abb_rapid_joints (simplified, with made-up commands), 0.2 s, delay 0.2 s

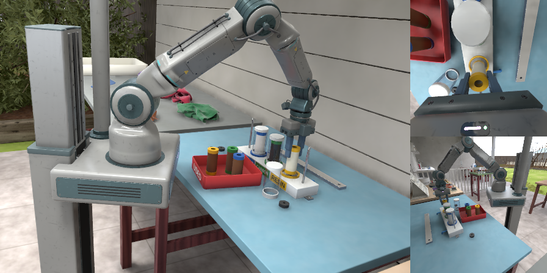R joints 2 46 35 96 -34 48 -70, 562 200 120, -1 0 -100, 89 46 -1, 37. Torso joints 545. Base. Camera 240 -913 557, 1 94 -34, 100 1 7
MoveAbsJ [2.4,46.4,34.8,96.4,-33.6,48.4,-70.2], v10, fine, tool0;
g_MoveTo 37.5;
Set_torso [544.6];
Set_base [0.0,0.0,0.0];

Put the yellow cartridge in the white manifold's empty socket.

MoveAbsJ [1.6,48.5,33.6,96.2,-34.7,46.7,-69.6], v50, fine, tool0;
g_MoveTo 27.6;
